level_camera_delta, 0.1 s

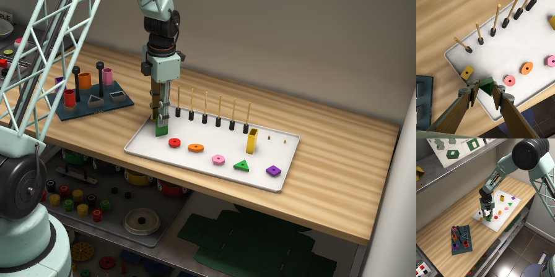R -88 1063 1627, 0 100 0, 47 0 -88, 37. Base. Camera 1987, 4 57 82, 100 -7 0

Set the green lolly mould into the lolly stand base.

R500494500500500500490 B500500500
